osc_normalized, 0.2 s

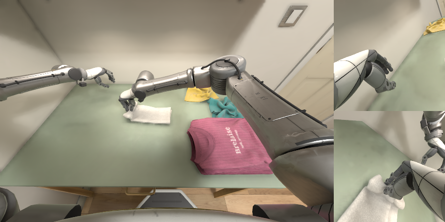R 601 228 808, 1 7 -100, 9 99 7, 2, tips 16 38 135, 27 57 137, 3 55 136, -11 52 131. L 758 367 881, 30 -22 -93, -76 53 -37, 32, tips 15 -27 134, 25 -74 136, 6 -75 135, -11 -75 132. Base. Head 0 49. Camera 135 3 1327, 66 0 -76, 0 -100 0

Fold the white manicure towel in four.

[-0.006, -0.074, 0.085, 0.072, -0.005, 0.000, 1.00, 0.000, 0.000, 0.000, 0.000, 0.000, 0.000, 0.000, 0.000, 0.000, 0.000, 0.000, 0.000, 0.000, 0.000, 0.000, 0.000, 0.000, 0.000, 0.39, 0.000, 0.000, 0.000, 0.000, 0.000, 0.000, 0.000, 0.000, 0.000, 0.000, 0.000, 0.000, 0.000, 0.000, 0.000, 0.000, 0.000]
